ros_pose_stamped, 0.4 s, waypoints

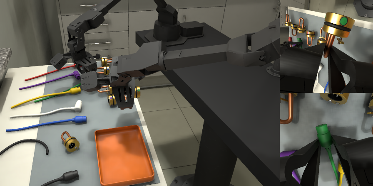R 506 -214 23, -13 0 -99, -26 96 4, 21. L 441 12 95, -13 -62 -77, 14 76 -63, 6. Camera 641 692 566, -29 -78 -56, -94 35 1
right_pose: {position: {x: 0.5060, y: -0.2144, z: 0.0232}, orientation: {x: 0.133, y: -0.989, z: -0.009, w: 0.064}}
right_gripper: {position: 0.0208}
left_pose: {position: {x: 0.4413, y: 0.0120, z: 0.0948}, orientation: {x: -0.088, y: -0.938, z: 0.333, w: 0.038}}
left_gripper: {position: 0.0057}

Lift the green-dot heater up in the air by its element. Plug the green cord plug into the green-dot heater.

right_pose: {position: {x: 0.4626, y: -0.2246, z: 0.0675}, orientation: {x: 0.117, y: -0.967, z: 0.012, w: 0.228}}
right_gripper: {position: 0.0161}
left_pose: {position: {x: 0.4242, y: 0.0144, z: 0.1389}, orientation: {x: 0.007, y: -0.937, z: 0.320, w: -0.141}}
left_gripper: {position: 0.0009}
